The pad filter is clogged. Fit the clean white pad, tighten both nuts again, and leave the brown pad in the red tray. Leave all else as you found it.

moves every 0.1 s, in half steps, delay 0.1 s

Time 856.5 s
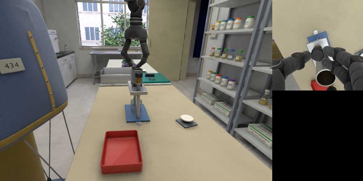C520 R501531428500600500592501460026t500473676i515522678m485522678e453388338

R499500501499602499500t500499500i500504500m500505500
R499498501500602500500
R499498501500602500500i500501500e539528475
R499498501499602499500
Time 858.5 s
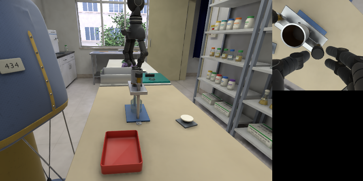C520 R501531428500600500448500585033t500472676i515527678m485527678e488419321

R497500500500596500500
R496498501500598500500
R497498503500598500500e519530497
R499498501500596500500
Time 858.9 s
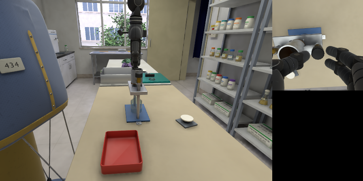C520 R500531428500600500520500598033t500472676i515527678m485527678e492425321

R499498501500580500500
R499500501500544500500
hold
hold
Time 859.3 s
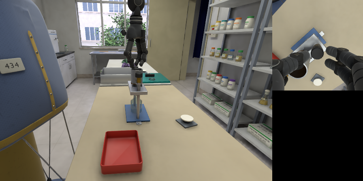C520 R501531428500600500563500578033t500472676i515527678m485527678e495429320

hold
R497506500t500505500i500496500m500496500e494490503
R497514500e491484502
R499512501i500496500m500496500e491486502
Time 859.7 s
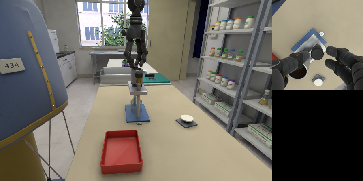C520 R500532428500600500562500578030t500474676i515526678m485526678e493427321

R499504501t500499500i500496500m500496500e491488502
R499502501500498500500t500499500i500496500m500496500e500502500
R499502501500488500500t500501500i500500501m500499500e509514498
R499500501500454500500t500507498i500497499m500497499
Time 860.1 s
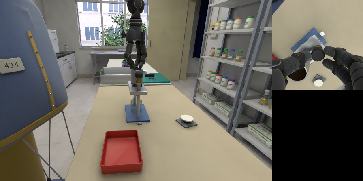C520 R500534428500600500561500580025t500474677i515521678m485521678e493426321

R499498501500420500500t500517494i500490496m500490496
R499498501500406500500t500526489i500482492m500483493e483474502
R497498503500404500500t500525489
R498498504500402500500t500525490m500484494
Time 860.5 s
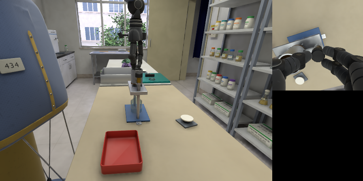C520 R500534428500600500506500600020t500477676i515520677m485519677e489421322

R498496504500402500500t500524490e477470505
R497496503500404500500i500484494
R497498503500404500500
R497498503500404500500e476468506
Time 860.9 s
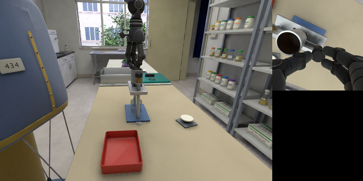C520 R501534428500600500437500578019t500477676i515519677m485519677e484415323

R497498503500404500500
R496498501500402500500
R496498501500402500500t500523491m500485495e471470507
R496498501500400500500
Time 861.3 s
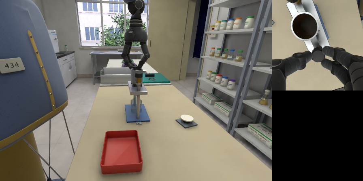C520 R501534428500600500401500515019t500477676i515520677m485519677e478407326

R496498501500398500500e468468513
R497498500500400500500t500522491i500485495m500486495
R497498500500400500500
R497498500499398501500t500521491i500486495m500486495e465470518
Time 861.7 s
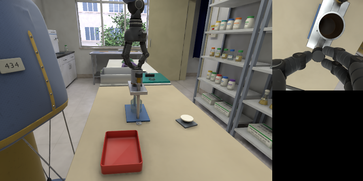C520 R501534428500600500419500442019t500477676i515520677m485519677e471400329

R497498500499398501500t500520492m500487495
R497498500500400500500e464470519
R499500499500400500500
R499500499500400500500i500487495
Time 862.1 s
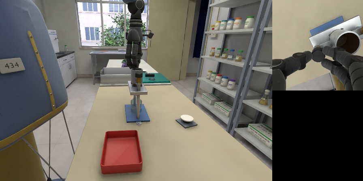C520 R500534429500600500483500401020t500477676i515520677m485519677e462393334

R499500499500400500500e461476522
R499500499500398500500t500519492
R499500499500398500500
R500500500500400500500e462478529
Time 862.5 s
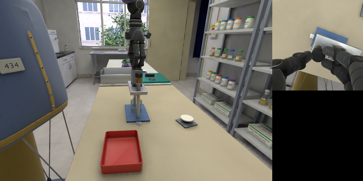C520 R500534428500600500557500418020t500477676i515520677m485519677e453388340

R500500500500404500500
R500500500500410500500
R500500500500416500500e490496509
R500500500500442500500e507504499
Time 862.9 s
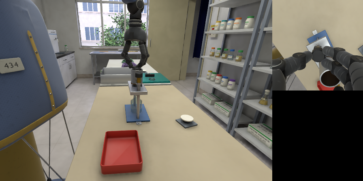C520 R500533428500600500597500475020t500477676i515520677m485519677e446385345

Rt500520492i500486495
hold
hold
R500494503t500514495i500491497m500491497e509504492
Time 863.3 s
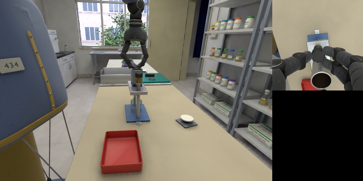C520 R500533428500600500600500493020t500477676i515520677m485519677e447385344

R500490503t500503499i500498499m500498499e516508485
R500484503500514500500t500499500i500501500m500501500e525510474
R499482501500534500500t500498500i500503500m500502500e527510473
R497490500499566499500t500495500i500505500m500505500e532516473
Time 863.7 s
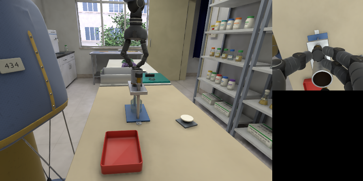C520 R500531428499600500598501481020t500477676i515520677m485519677e451387340

R499496501499592499500i500506501m500507501e540524472
R499498501500600500500t500496500i500505501m500506501
R499498501500600500500i500504501
R499498501499600499500
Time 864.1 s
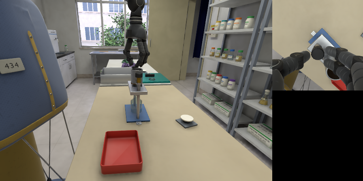C520 R500531428499600500561501420032t500472676i515526678m485526678e461392333

R499498501499600499500m500502500e535526482
R497498503500598500500
R497498503500598500500
R499500501499600499500
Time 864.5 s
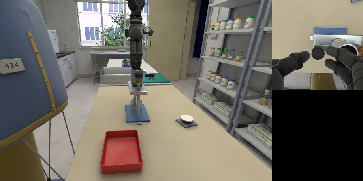C520 R500531428499600500489500401033t500471676i515527678m485528678e469399328

R500498500499600499500e533528486
R497498500500598500500
R496498501500598500500
R499500501500600500500e530532492
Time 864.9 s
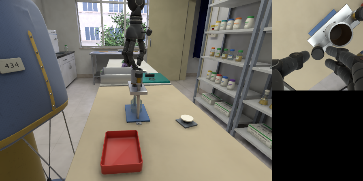C520 R500531428500600500423500436033t500471676i515527678m485528678e477406325

R499498501499600499500
R497498503499596499500
R497498503500588500500
R499500501500584500500e513514496
